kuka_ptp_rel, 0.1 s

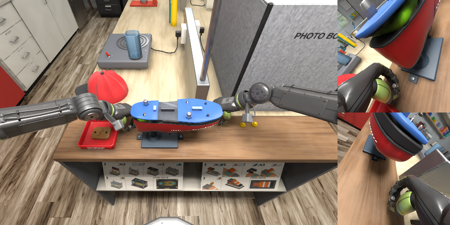R joints 81 50 -104 88 107 -37 -37, 512 -197 834, -1 -1 -100, 47 88 -1, 14, tips 15 31 124, 24 60 125, 7 60 125, -10 41 63, -22 40 56. L joints 73 51 -96 105 59 -40 28, 488 156 835, -2 0 -100, -79 61 2, 14, tips 15 -31 124, 24 -60 125, 6 -60 125, -10 -41 62, -22 -40 56. Torso joints 423. Base. Head 0 50. Camera 100 0 1387, 64 0 -77, 0 -100 0

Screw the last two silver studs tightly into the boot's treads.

R: PTP_REL {A1 0.16, A2 0.08, A3 0.03, A4 0.15, A5 -0.05, A6 -0.13, A7 0.15}
R: GRIP(0.0)
L: PTP_REL {A1 0.13, A2 0.06, A3 0.05, A4 0.14, A5 0.11, A6 -0.14, A7 -0.01}
L: GRIP(0.0)
